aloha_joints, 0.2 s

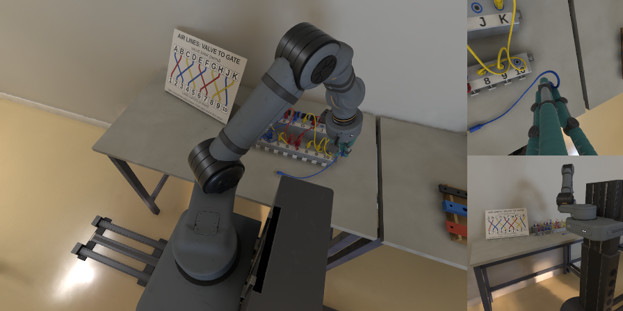R joints 78 54 36 104 -26 26 -61, -249 -482 134, -31 -16 -93, -81 -47 35, 17. Torso joints 834. Base. Camera -36 101 797, 19 -54 -82, -95 -32 0
[1.359, 0.938, 0.625, 1.807, -0.451, 0.450, -1.070, 0.14, 0.834, 0.000, 0.000, 0.000]

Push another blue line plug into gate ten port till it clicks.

[1.278, 0.913, 0.702, 1.698, -0.543, 0.500, -0.915, 0.00, 0.834, 0.000, 0.000, 0.000]
